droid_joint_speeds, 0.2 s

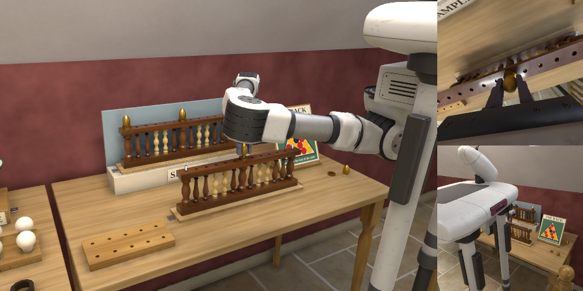R joints -68 98 86 119 81 90 -32, 661 57 187, 0 0 -100, -33 -94 0, 26. Torso joints 631. Base. Camera -121 853 635, 70 -61 -36, -65 -76 3

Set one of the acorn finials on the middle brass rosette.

[0.02, 0.00, 0.01, 0.01, 0.00, -0.01, -0.03, 1.00, 0.000, 0.000, 0.000, 0.00]
